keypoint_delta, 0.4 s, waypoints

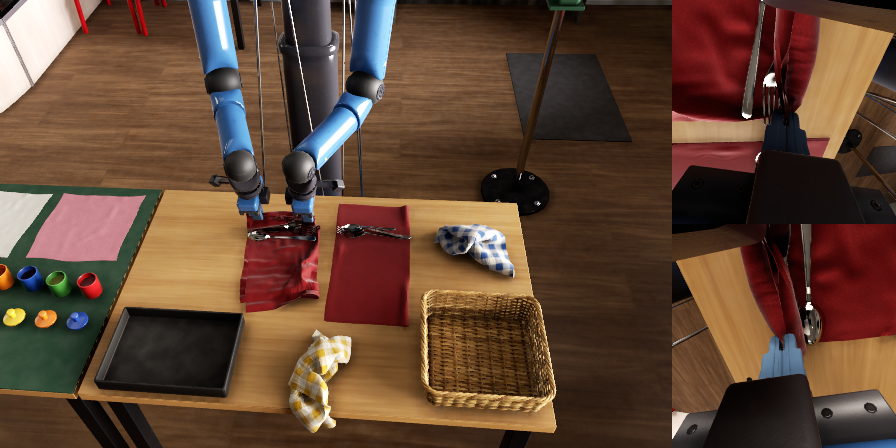R -244 1089 1102, 3 97 26, -10 26 -96, 3. L -110 1092 1093, 2 97 25, 10 -25 96, 4. Base. Camera 1156, -2 72 70, 100 3 0

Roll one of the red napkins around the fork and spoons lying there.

R498518457501492516502493526 L499514460501490523501495525 B500500500
